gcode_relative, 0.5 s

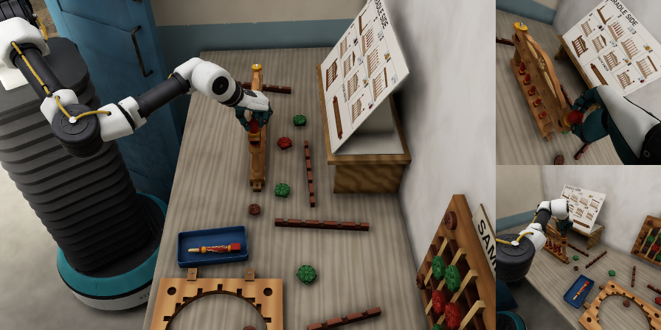R 463 -523 241, 0 0 -100, 100 -3 0, 21, tips 12 28 124, 25 64 125, 5 64 125, -10 43 56, -22 42 51. Base. Camera 43 -1302 1024, 31 61 -73, 86 -51 -6

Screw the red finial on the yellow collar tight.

G91 G1 X-0.4 Y-2.9 Z0.7 A-0.4 B0.0 C1.4 S6.0
M100 (thumb) 0.9 -0.3 0.5
M100 (index) -0.1 -2.6 -1.2
